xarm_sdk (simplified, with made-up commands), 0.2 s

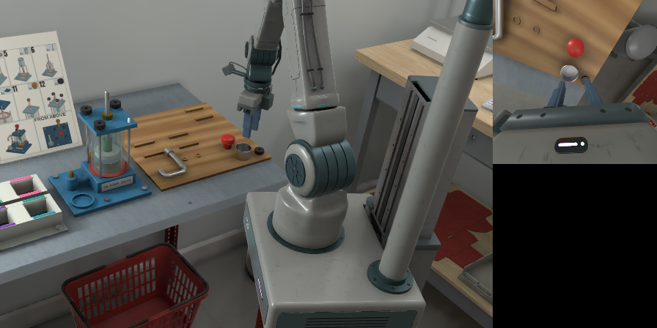R 124 -406 942, 0 0 -100, -54 -84 0, 37. Base. Camera 406 967 1750, -17 -82 -55, -99 13 12
arm.set_servo_cartesian([123.9, -405.6, 941.5, -179.9, -0.2, -32.6])
arm.set_gripper_position(288)
base.move(0.0, 0.0, 0.0)

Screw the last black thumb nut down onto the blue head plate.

arm.set_servo_cartesian([95.6, -413.0, 921.4, -179.9, -0.2, -24.6])
